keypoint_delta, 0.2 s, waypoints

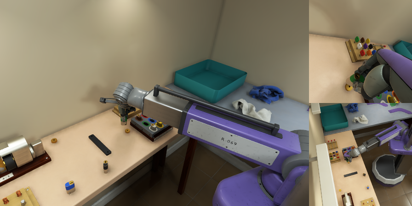R -97 588 775, -1 100 0, 4 0 100, 12, tips 14 34 122, 23 61 123, 6 61 122, -8 28 65, -17 31 56. Base. Camera 684, 4 54 84, 100 -8 0

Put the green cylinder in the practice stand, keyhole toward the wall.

R549496513496500513509500487t502514496i499494499m499493497r500500498l500500501 B500500500
